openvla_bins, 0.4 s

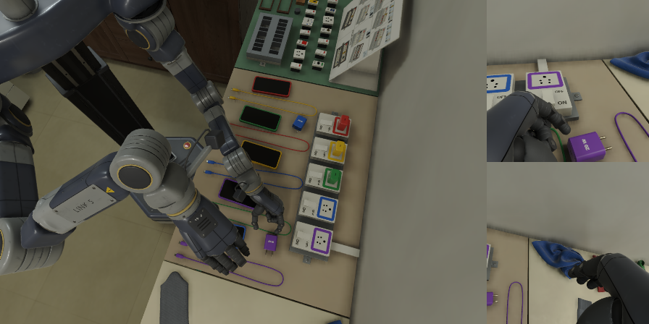R -40 138 528, 3 36 93, 69 67 -28, 96, tips 15 -12 123, 21 106 124, 4 106 125, -13 107 122, -28 104 102. L 73 206 834, -9 87 49, -98 -16 11, 32, tips 15 -14 124, 15 -79 126, 6 -44 74, -10 -40 66, -22 -39 60. Base. Camera 920, -4 -36 -93

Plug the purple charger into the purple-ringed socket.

128 128 128 128 128 128 255 128 128 128 128 128 128 128 128 128 128 128 128 128 128 128 131 131 129 128 128 128 85 128 128 128 128 128 128 128 128 128 128 128 128 128 128 128 128 128 128
